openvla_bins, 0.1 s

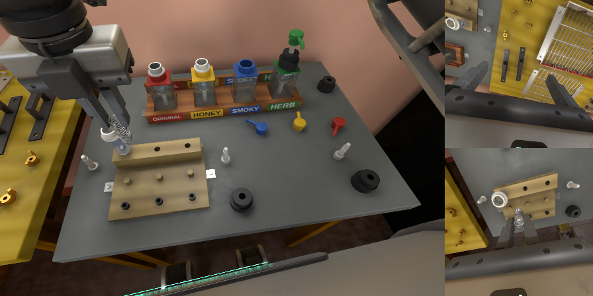R -164 -45 307, 0 56 83, 99 -12 8, 18. L -438 -125 209, 0 56 83, -98 16 -11, 110. Base. Head -11 56. Camera 1210, 0 -56 -83

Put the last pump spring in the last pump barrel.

119 123 131 128 128 128 29 128 128 128 128 128 128 255 128 128 128 128 128
